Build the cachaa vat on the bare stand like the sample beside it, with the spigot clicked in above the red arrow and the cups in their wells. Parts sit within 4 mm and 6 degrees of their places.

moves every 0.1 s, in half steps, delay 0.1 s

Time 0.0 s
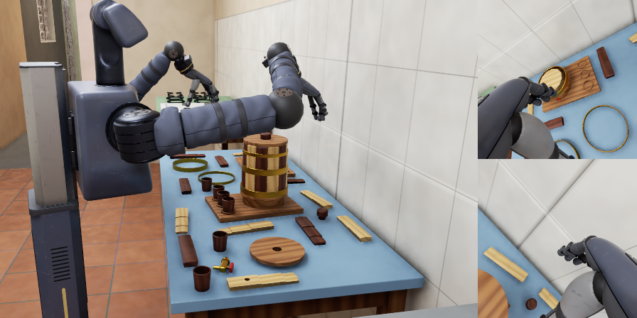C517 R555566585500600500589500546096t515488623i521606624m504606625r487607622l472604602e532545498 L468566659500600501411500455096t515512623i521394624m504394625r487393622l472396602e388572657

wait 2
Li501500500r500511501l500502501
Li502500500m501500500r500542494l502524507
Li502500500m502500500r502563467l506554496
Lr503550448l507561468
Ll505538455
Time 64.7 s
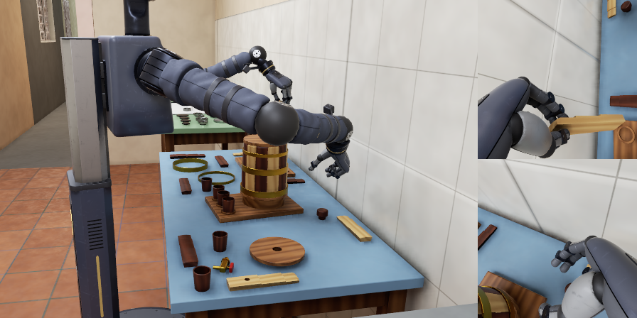C517 R571605568452575546586530541054t515513624i524581626m506581625r490541566l479539560e526548472 L547570682519596521425500567005t515466624i523445625m506446625r490457555l478458550e449552689

R539558421460510462500e493488486 L480542571514510493500
R548560433460508464500 L484542559512510495500
R557560450460508466500 L489538543508506496500
R560562466464508468500 L494532526504504498500
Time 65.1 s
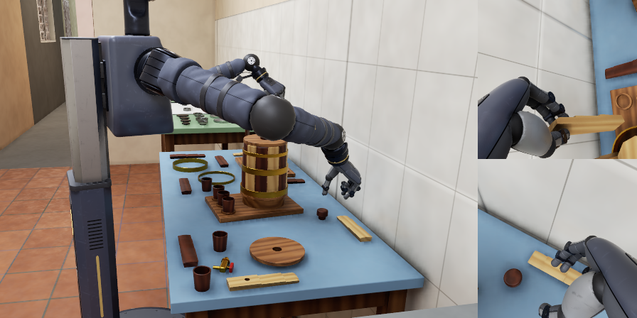C517 R580618550478595523595515528054t515513624i524581626m506581625r490541566l479539560e524545468 L543578698525593528431497572005t515466624i524445625m505446625r490457555l478458550e442554691

R555554481470506474500 L497522512
R544544491479504479500 L498512504t501480493
R526532498487502487500
R512520499494502494500 L500500498
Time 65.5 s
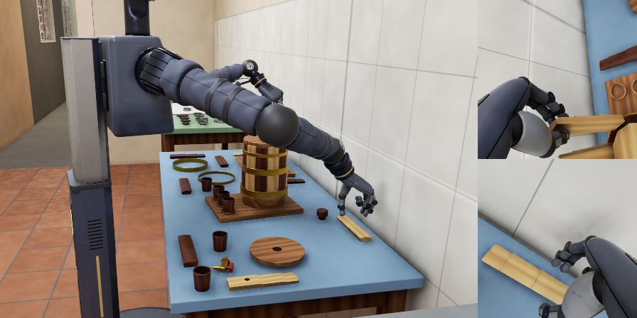C517 R593629545497600503598502521054t515513624i524581626m506581625r490541566l479539560e527551475 L542583702527592529432496573005t515466624i524445625m505446625r490457555l478458550e440556691

R504508500 L500498498
hold
hold
hold
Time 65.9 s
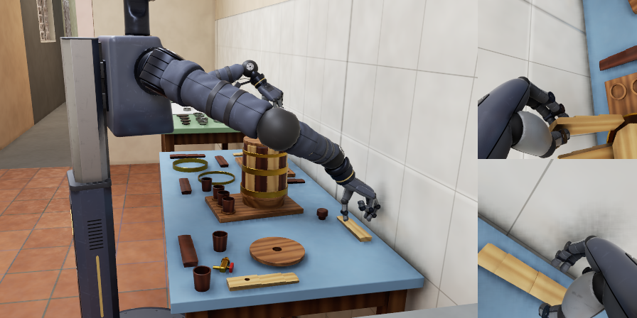C517 R594632545500600500598500520054t515513624i524581626m506581625r490541566l479539560e528553477 L542583702527592529432496573005t515466624i524445625m505446625r490457555l478458550e440556691

R500502500t500503500i500499500m500499500 L500504500500504500500
R500506500t501510499i499495499m500496499r500500499l500500498 L500508500500508498500
R500510500t500503500i500498500m500499500r500500501l501500500 L498510500
R500514500t501510499i499494499m500494499r500500499l500500498 L496510502500504500500t500480492
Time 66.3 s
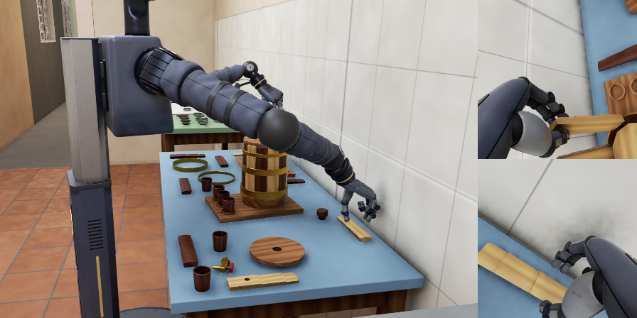C517 R594633545500600500598500520045t515518624i524578625m506579625r490541565l478539559e528553478 L542584702528592529434497575005t515466624i524445625m505446625r490457555l478458550e441556691

R500514500t500497501i500500501m501499501r500500501l500500501 L494506506
R500516500i500501500 L494504506
R500518498 L494504506
R498520500m500501500 L496508504
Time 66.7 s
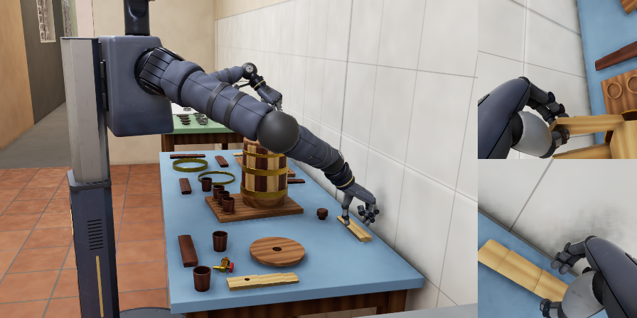C517 R595636545500600500598500520045t515517625i523578625m507577626r490541566l478539560e528555479 L541586703528592528435497576005t515466624i524445625m505446625r490457555l478458550e440557691

R498520500 L498512500
R500520500 L502516498
R502516500 L502520498
R500512500 L502520498
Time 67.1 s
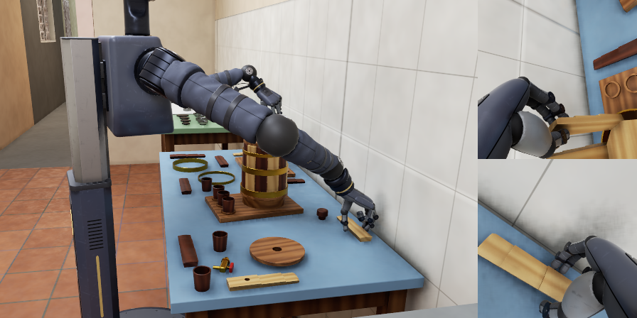C517 R594640545500600500598500520047t515516625i524578625m507578625r490541566l478539560e528557480 L541589703529592528435497576005t515466624i524445625m505446625r490457555l478458550e440558691

L502514498
L500508498
hold
hold
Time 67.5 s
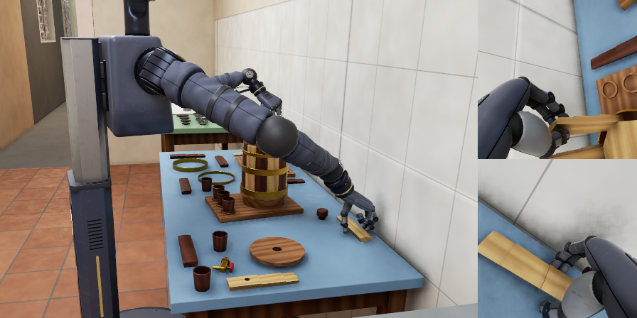C517 R594642545500600500598500520047t515516625i524578625m507578625r490541566l478539560e527558480 L541592703528592528435497576005t515466624i524445625m505446625r490457555l478458550e440559690

hold
Rt500505500i500496500m500495500 Lt499485495i498507497m500509495
R500500500t500506500i500495500 Lt500495498i499502499m500503498
Rm500495500 Lt500501500i500499500m500499500
Rt500505500i500495500m500495500 L500500500t500502500i501498500m500498500
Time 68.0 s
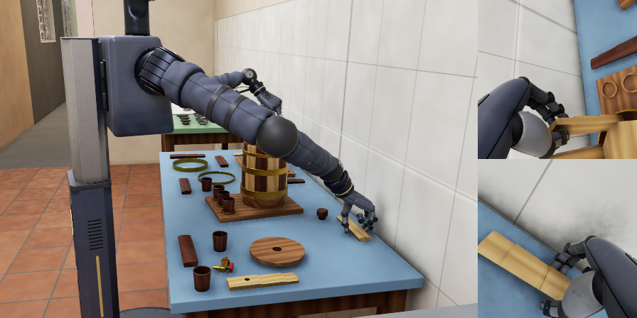C517 R594642545500600500598500520039t515520625i524574625m507574625r490541566l478539560e527558480 L541592703528592528435497576007t514467624i523445625m504446625r490457555l478458550e439560690

Rt500505500i500495500m500495500 Lt500503500i501497500m500497500
Rt500501500i500501500m500499500 Lt500504500i500496500m500496500
Rt500509498i500498500m500497499r500500499l501500499 Lt501508500i500490500m500488500r500502504l501502504
Rt501518495i499494498m499493497r500500497l501500497 Lt501504500m501490500l500501503
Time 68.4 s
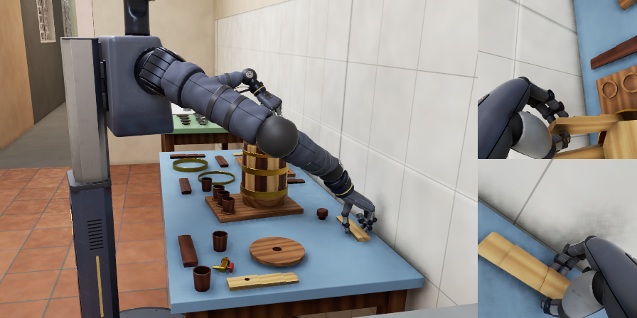C517 R594642545500600500598500520036t515521625i524573625m507572626r490541566l478539560e527558480 L541592703528592528435497576015t514471624i524441625m504442625r490457556l478458551e439560690

Rt501522494i499489498m499489496 Lr500502507l501502505
Rr500500497l501500497 Li500497500m501498500r500501504
Rt501521494i499488497m500488496r500500497l501500497 Lm501499500
Lr500500502l500500502
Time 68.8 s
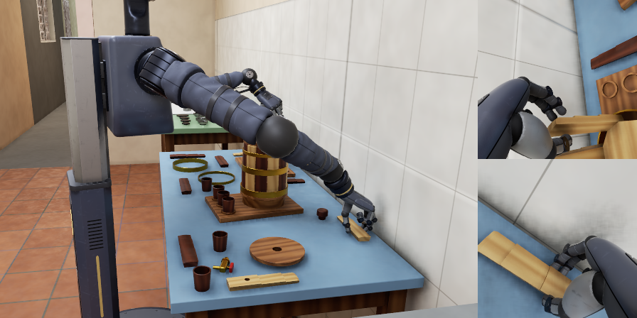C517 R594642545500600500598500520032t515524624i524572625m506572625r490540563l479539556e527558480 L541592703528592528435497576027t515474624i524432625m505433625r490459562l479461556e439560690

Rr500500497l500500498 Lr500500502
Rt502521494i499490498l500500498 L500498500r500500502l500500502
Rr499500497 L500494500r500500502
L500484500l501500502
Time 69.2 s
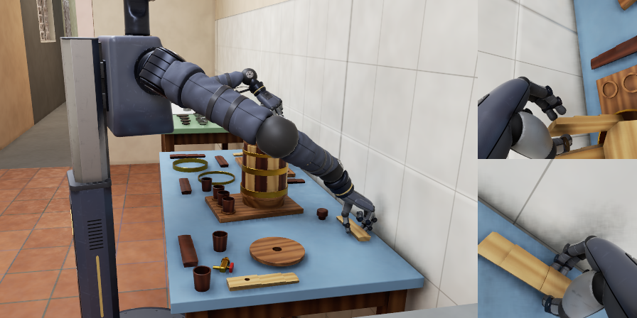C517 R594642545500600500598500520032t515524624i524571625m506571625r491540559l479539553e527558480 L541592703528592528435497576027t515474624i524432625m506432625r490459565l478461558e439559690

Rr500501498l500501499 L500474498
R500496500 L500460492498500502500
R500492500 L503450482
R502482500r499501499l500501499e504486496 L506442468494498504500e514472505
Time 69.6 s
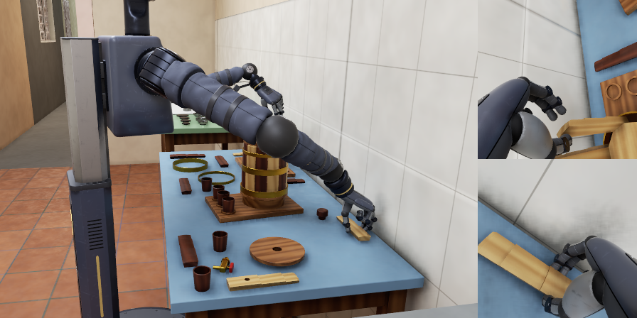C517 R594641545500600500598500520032t515524624i524572625m506571625r490541557l479540552e527558480 L541585702528592528435497576027t515474624i524432625m506432625r490459566l479461560e440557691

R502470500e504480492 L509440453492496506500
R498454504504498502500e501474484 L512434441491494509500
R495442510508496507500r500501499l500501499 L514434429489494511500
R487432523517494513500 L515434425487494513500
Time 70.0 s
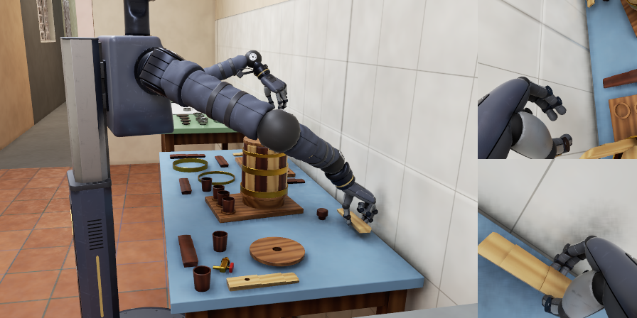C517 R594634546499600502598501521032t515524624i524572625m506571625r490542557l478541551e528554479 L543572691522595523433498574027t515474624i524432625m506432625r490459566l479461560e445552691

R480426535527492518500 L517436423487496513500
R471424550536490526500 L517438421487496511500
R466422560542488529500 L515442419487494511500
R460426569544486531500 L515446419487494511500
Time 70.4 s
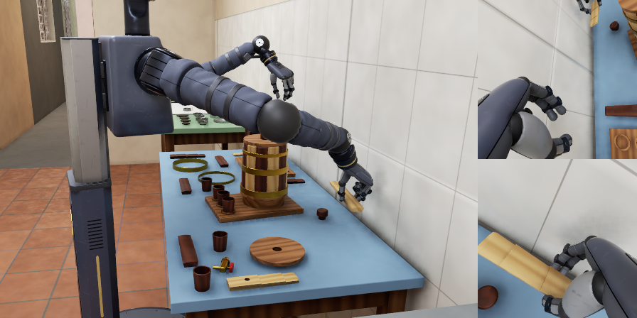C517 R589618555482596522595511529032t515524624i524572625m506571625r490542556l478542551e528548474 L547559673513598514430499572027t515474624i524432625m506432625r490459566l479461560e454546688

R458430571544486533500 L517448417489494511500
R456436575546486533500 L519450415489494511500
R455440577546486533500 L519454413487494511500
R453444579546486533500 L517460411487496513500
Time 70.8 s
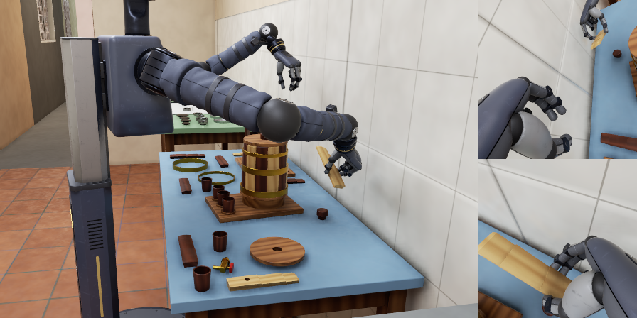C517 R579603571458577548588521543032t515524624i524572625m506571625r490542556l478542551e528548475 L550548655505600506427499568027t515474624i524432625m506432625r490459566l479461560e464540681

R451446581546486533500e508532530 L517462411487496511500
R451448583546486533500e506538536 L514466409489494511500
R451448585546486531500e505546544 L514472409489494511500
R449450583544486531500 L515480411489494511500
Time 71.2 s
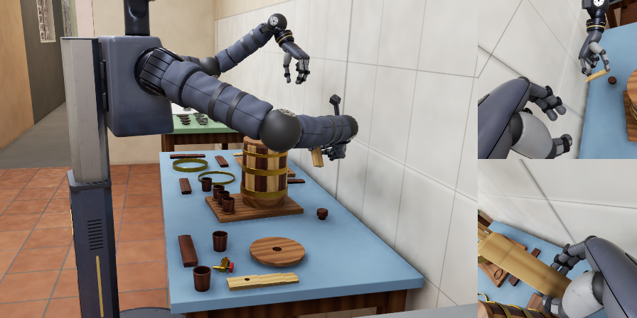C517 R567590589437545563577523560032t515524624i524572625m506571625r490542556l478542551e529554481 L553540635496600497425499566027t515474624i524432625m506432625r490459566l479461560e474535673

R451452581544486531500 L511490419489496509500
R456456573540488530500 L508498435490496507500
R462462562534490524500 L505506456494496504500
R473470546523494517500 L501510476496498502500
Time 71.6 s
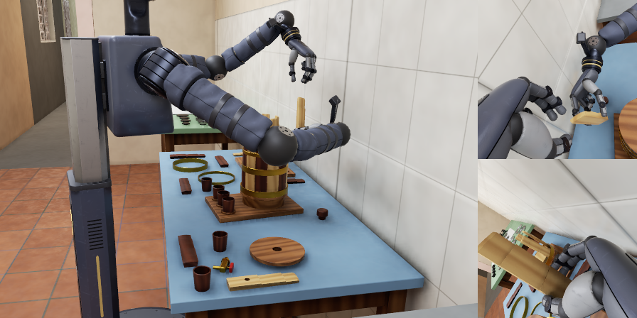C517 R557579605424510565565519573032t515524624i524572625m506571625r490542556l478542551e529566492 L556538619490599489422499563027t515474624i524432625m506432625r490459566l479461560e481533664

R484480529515496511500 L497510490e500502502
R493490512 L498506496
R496498504502500502500
hold
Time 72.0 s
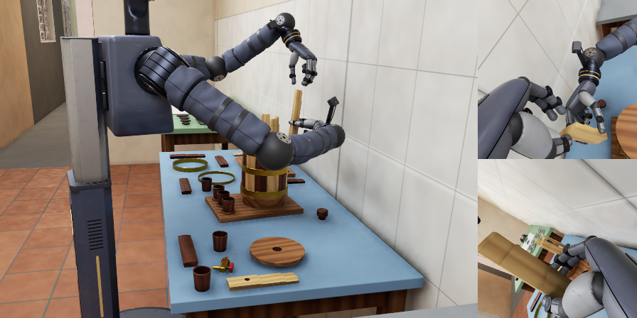C517 R554575611422499563562516577032t515524624i524572625m506571625r490542556l478542551e528571498 L556540617489599488422499563027t515474624i524432625m506432625r490459566l479461560e481534664

hold
L500504502t500497500i500503500m500504500
L500512502t500496500i500504500m500505500
L498524502498498502500m500505500
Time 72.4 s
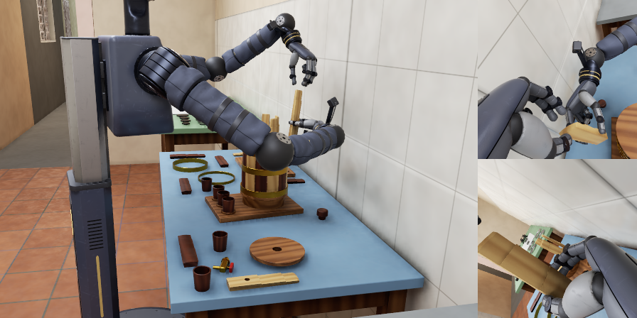C517 R554575611422499563562516577032t515524624i524572625m506571625r490542556l478542551e528571498 L556541617489599488422499563024t515473624i524433625m506434625r490459566l479461560e481534664

L498532500496498502500t500497500i500504500m500505500
L496536498t500497500i500504500m500505500
L496536498i500504500m500505500
L496526496t500497500i500504500m500505500
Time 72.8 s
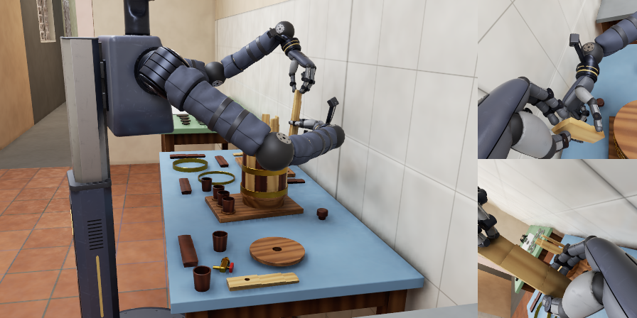C517 R554575611422499563562516577032t515524624i524572625m506571625r490542556l478542551e528571498 L555547617488598486422500562014t515469624i524438625m506441625r490459566l479461560e480539665

L498516498t500497501i500504501m500505500
L498508498t500497500i500504500m500506499
Lt500501500i500506500m500500499
Li500506499
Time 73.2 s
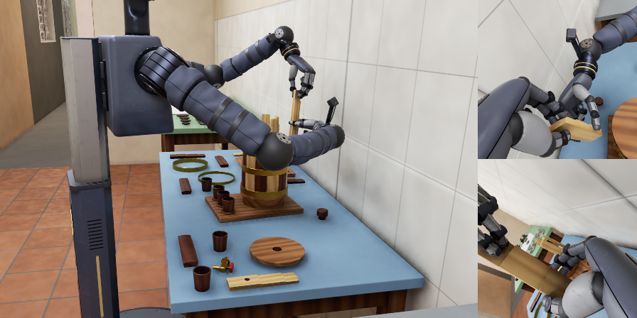C517 R554575611422499563562516577032t515524624i524572625m506571625r490542556l478542551e528571498 L555551616488598486422500562008t515467625i524443626m506445626r490459566l479461560e479542665

Li499506500
Rt503521495i499489498r500501500 Lt500489498i499502499m500505499l500500499
Lt501480494i498505497m500509497r500500497l500500497
Lt502475491i497508495m499511495
